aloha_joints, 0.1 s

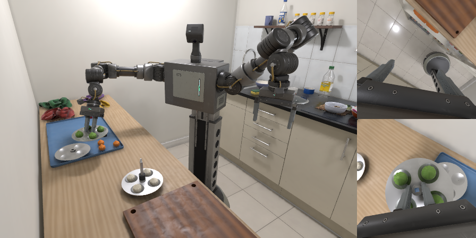R joints 96 48 -90 103 -68 -11 -60, 623 -286 152, 46 19 -87, 39 -92 0, 26. L joints -8 134 8 106 -73 40 119, 388 527 320, 0 0 -100, 0 -100 0, 110. Torso joints 735. Base. Camera 1187 655 643, -76 -52 -39, -57 82 0
[-0.137, 2.333, 0.143, 1.851, -1.277, 0.706, 2.072, 1.00, 1.671, 0.840, -1.576, 1.795, -1.180, -0.194, -1.045, 0.23, 0.735, 0.000, 0.000, 0.000]

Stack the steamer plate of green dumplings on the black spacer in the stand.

[-0.136, 2.328, 0.142, 1.855, -1.275, 0.701, 2.074, 1.00, 1.691, 0.751, -1.582, 1.781, -1.172, -0.166, -1.053, 0.19, 0.737, 0.000, 0.000, 0.000]
